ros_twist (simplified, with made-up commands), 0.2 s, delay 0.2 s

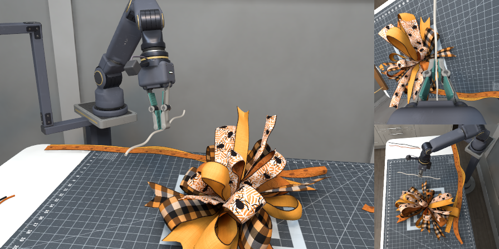R 664 -139 222, 30 -9 -95, -84 -50 -22, 5. Camera 1264 -546 481, -73 59 -34, 62 78 2

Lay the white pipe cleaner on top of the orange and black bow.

twist: {linear: {x: 0.085, y: 0.208, z: -0.022}, angular: {x: 0.13, y: -0.12, z: 0.00}}
gripper: {position: 0.000}
